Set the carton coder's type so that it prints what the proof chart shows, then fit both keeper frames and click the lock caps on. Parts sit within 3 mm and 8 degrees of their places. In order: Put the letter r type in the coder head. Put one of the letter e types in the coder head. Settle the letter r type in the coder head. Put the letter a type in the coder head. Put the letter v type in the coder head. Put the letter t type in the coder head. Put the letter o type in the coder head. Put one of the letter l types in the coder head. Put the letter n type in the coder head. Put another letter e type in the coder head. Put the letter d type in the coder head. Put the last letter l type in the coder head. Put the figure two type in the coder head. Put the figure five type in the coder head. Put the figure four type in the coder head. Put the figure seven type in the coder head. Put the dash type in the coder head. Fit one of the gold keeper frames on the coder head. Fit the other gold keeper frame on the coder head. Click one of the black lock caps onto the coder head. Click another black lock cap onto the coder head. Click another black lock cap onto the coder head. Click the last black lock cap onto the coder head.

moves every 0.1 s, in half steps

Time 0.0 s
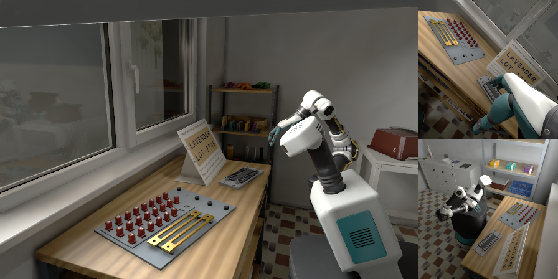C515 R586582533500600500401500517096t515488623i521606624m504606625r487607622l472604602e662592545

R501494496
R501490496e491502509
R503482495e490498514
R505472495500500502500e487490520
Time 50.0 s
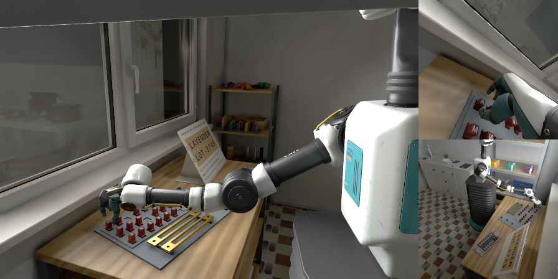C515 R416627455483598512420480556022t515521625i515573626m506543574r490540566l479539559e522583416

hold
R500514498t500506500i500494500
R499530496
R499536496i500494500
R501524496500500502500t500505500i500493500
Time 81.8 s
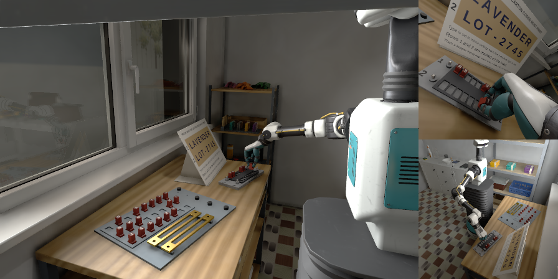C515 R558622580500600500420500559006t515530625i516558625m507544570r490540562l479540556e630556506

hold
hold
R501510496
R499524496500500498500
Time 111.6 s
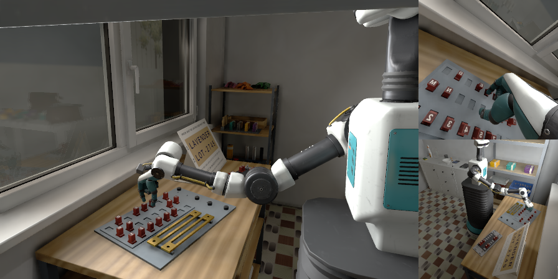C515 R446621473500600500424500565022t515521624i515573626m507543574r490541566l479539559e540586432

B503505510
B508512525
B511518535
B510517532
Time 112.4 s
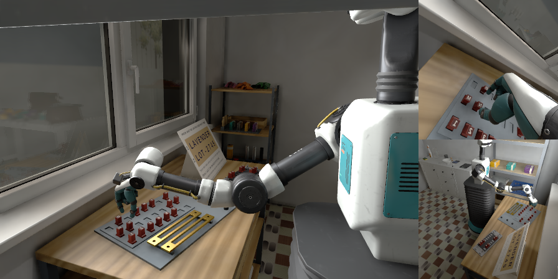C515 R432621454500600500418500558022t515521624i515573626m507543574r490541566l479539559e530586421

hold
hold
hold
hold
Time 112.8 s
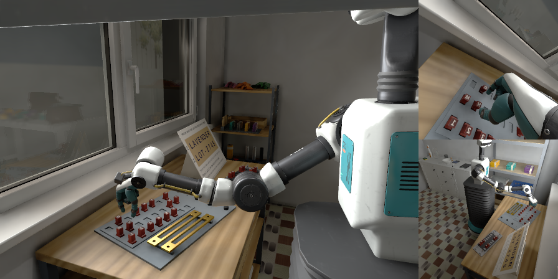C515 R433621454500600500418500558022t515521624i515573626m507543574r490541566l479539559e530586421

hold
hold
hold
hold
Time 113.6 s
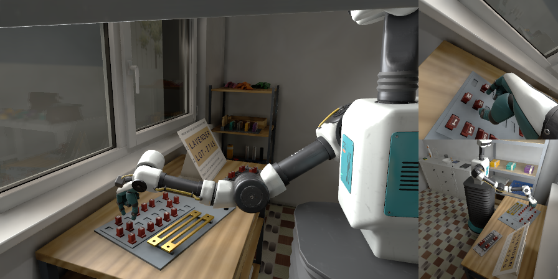C515 R433624454500600500418500558022t515521624i515573626m507543574r490541566l479539559e530587421

R502516498
R502510498
R502504498
hold
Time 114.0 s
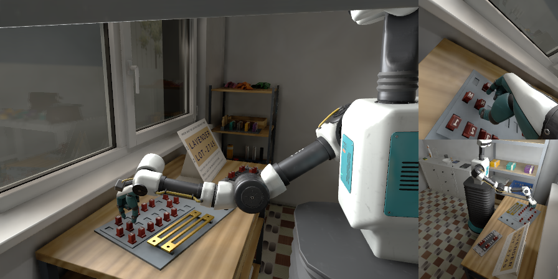C515 R433627454500600500418500558022t515521624i515573626m507543574r490541566l479539559e531587421

hold
hold
R504514497t500505500i500493500
R504532497
R506538497t500505500i500493500
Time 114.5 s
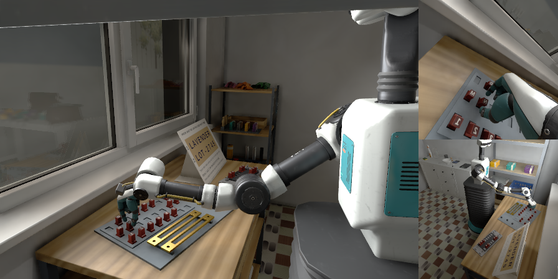C515 R433631454500600500418500558015t515525624i515567626m507543574r490541566l479539559e531588422

R504524497t499505500i500493500
R502510498i500493500
Rt500504500i501492500
Rt500505500i501492500
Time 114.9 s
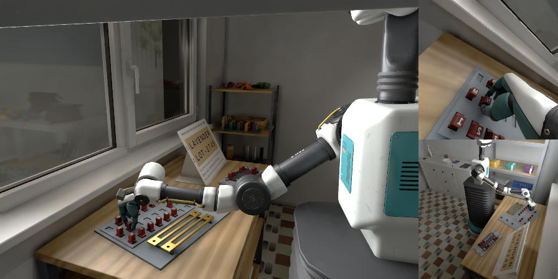C515 R433634454500600500418500558007t515529625i516559626m507543574r490541566l479539559e532588422

Rt500505500i501492500
Rt500502499i500495498
Rt501504498i501494497m500500498r500500499l500500499
Rm500500497r500500497l500500498
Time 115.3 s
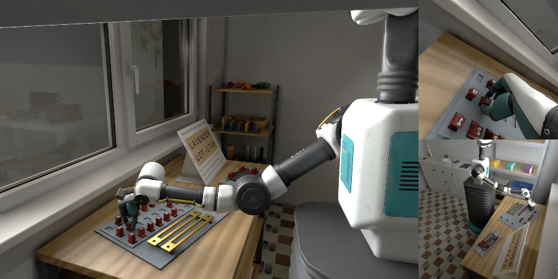C515 R433634454500600500418500558006t515529624i516557626m507543573r490541565l479539559e532588422

Ri501496499
Rt500504499m500500497r500500497l500501498
hold
hold
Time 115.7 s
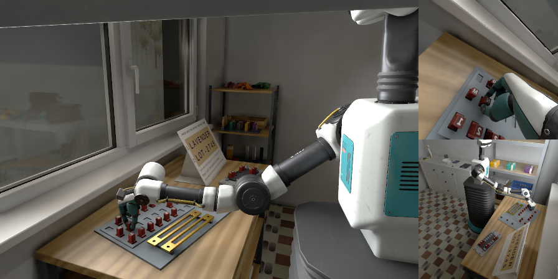C515 R433634454500600500418500558006t515530624i516558626m507543570r490541562l478540556e532588422

R501496496
hold
hold
hold
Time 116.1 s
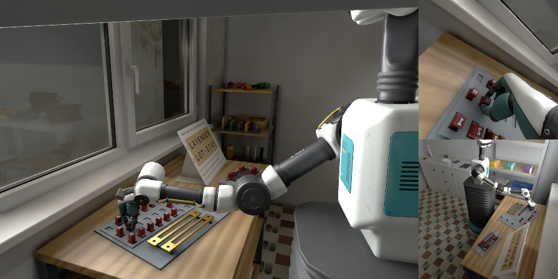C515 R433634454500600500418500558005t515530624i516558626m507543570r490541562l478540556e532588422

R502484498
R502468498
R504442501
R512428510
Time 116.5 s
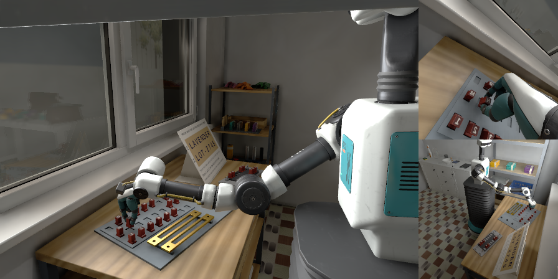C515 R434627454500600500418500558005t515530624i516557626m507543570r490541562l478540556e531588421

R534430538
R560448568
R580472589
R585486599
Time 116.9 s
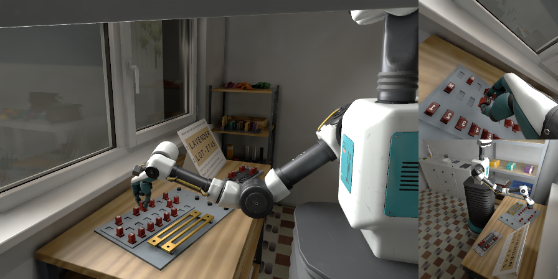C515 R444619467499600500418500558005t515530624i516557626m507543570r490541562l478540556e535593426

R585494599
R583494597
R583494595
R585494597500502500500
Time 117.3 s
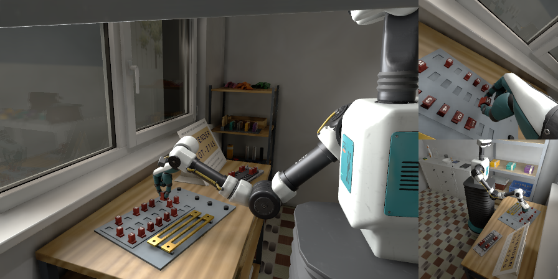C515 R460619485500600500418500558005t515530624i516557626m507543570r490541562l478540556e545601439

R587494598
R585494599
R585494599500500498500
R585494599
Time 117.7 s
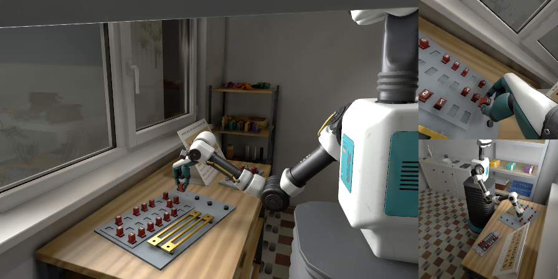C515 R476619504500600500419500558005t515530624i516557626m507543570r490541562l478540556e559604456

R585494599
R585494599500502500500
R585494599
R585492599
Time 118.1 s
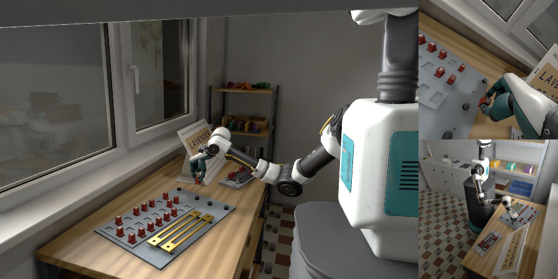C515 R492618523500600500419500559005t515530624i516557626m507543570r490541562l478540556e577600476

R585492597
R585492597
R585494597
R587494598500502500500
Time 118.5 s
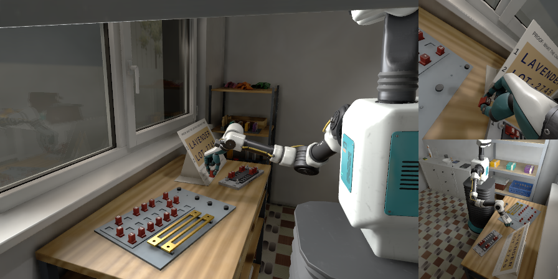C515 R507618541500600500419501559005t515530624i516557626m507543570r490541562l478540556e597587492

R587494598
R585492599
R585492599
R585492597
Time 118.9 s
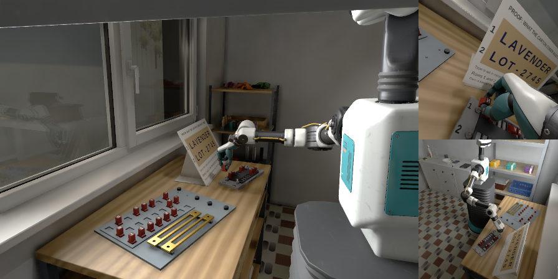C515 R523618560500600499419501559005t515530624i516557626m507543570r490541562l478540556e610566501

R585492595
R580494591502502502500
R570500577
R552508555
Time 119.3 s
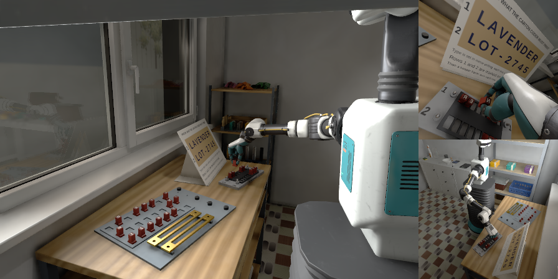C515 R537618577500600500420500560005t515530624i516557626m507543570r490541562l478540556e612557504

R530516528
R513520508
R503518495
R501510494
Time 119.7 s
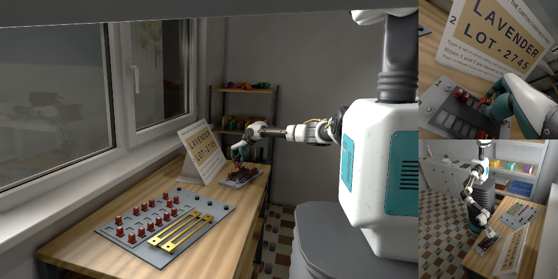C515 R540622580500600500420500560005t515530624i516557626m507543570r490541562l478540556e610562503

hold
R503498495
hold
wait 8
R501512496
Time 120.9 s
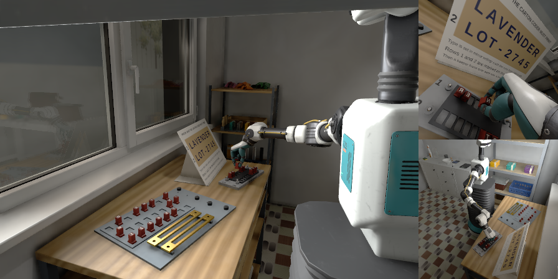C515 R540623579500600500420500560005t515530624i516557626m507543570r490541562l478540556e610563503

R500528498500500502500
R499536496
R499528496502500502500
R501520496
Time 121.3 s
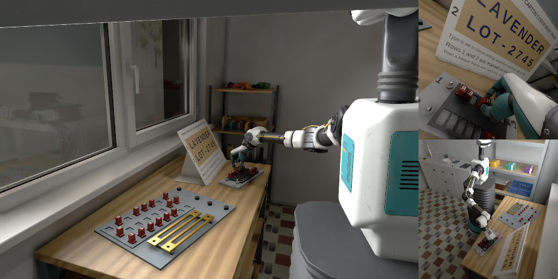C515 R539628580499600500420499560005t515530624i516557626m507543570r490541562l478540556e607568501

R503514495
R503510495
R501506496
R501504496
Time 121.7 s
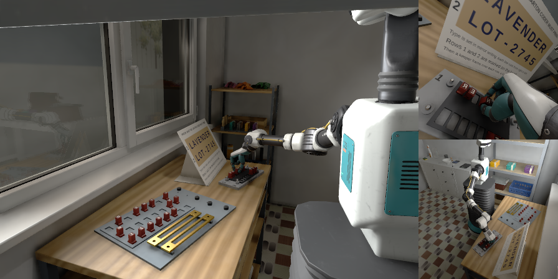C515 R539631580499600501420498560005t515530624i516557626m507543570r490541562l478540556e606571500

hold
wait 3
Rt501502500i500497499
Rt500499500i500499500
R501494496t500498500i500502500
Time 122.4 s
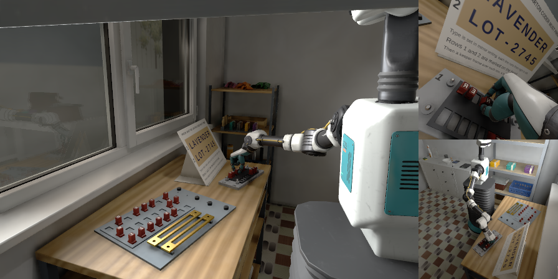C515 R539632580499600501420499560007t515529624i516558626m507543570r490541562l478540556e606571500

R501490496t500496500i500504500
R501478496t500490500i499515499m500500501r500500501l500500501
R499464494t500490500i499516499m500500502r500500502
R488450484t500496500i499511499l500499502
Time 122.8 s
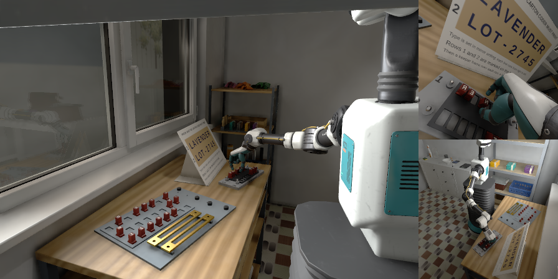C515 R539628580499600501420499560023t515520624i515572626m507543571r490541563l478540557e607569501

R471444466m500500502r500500502l501499502
R445458439m500500503r500500502
R423474418i500499500
R409490406498500500500l500500501
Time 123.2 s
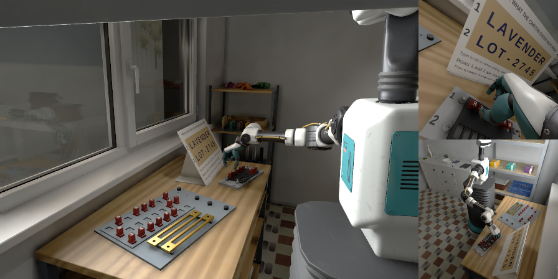C515 R528622569499600501420499560022t515521624i515573625m507543574r490540565l479539559e610566502

R403494405r500500501
R406498407
R405498405500498500500
R405496405
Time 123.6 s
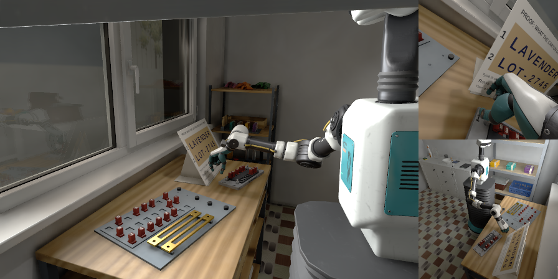C515 R510622552499600501420499559022t515521624i515573625m507543574r490540566l479539560e600581495

R405496405
R406496407
R408498406500498498500
R406496407
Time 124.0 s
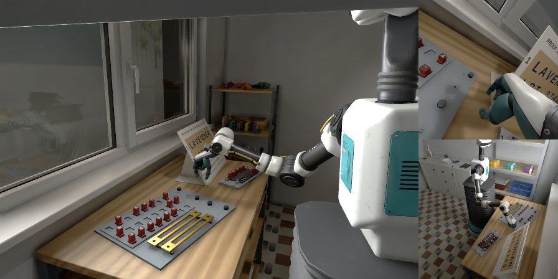C515 R492622535500600500419499559022t515521624i515573625m507543574r490540566l479539560e582594483

R406496407
R406496407
R408496406
R408496406500498500500
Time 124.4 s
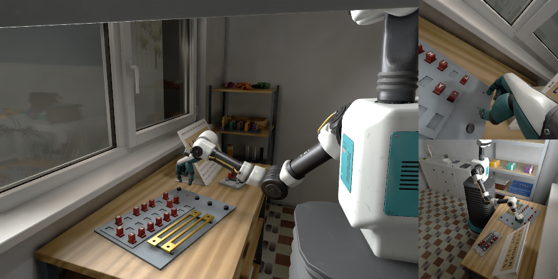C515 R474622518500600500419500559022t515521624i515573625m507543574r490540566l479539560e562599468

R408496408
R408496408
R408496408
R407496404
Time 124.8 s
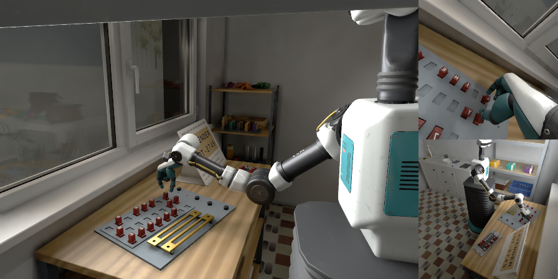C515 R456621501500600500419500558022t515521624i515573625m507543574r490540566l479539560e546596453

R408496406
R408496406
R412498412
R426504424
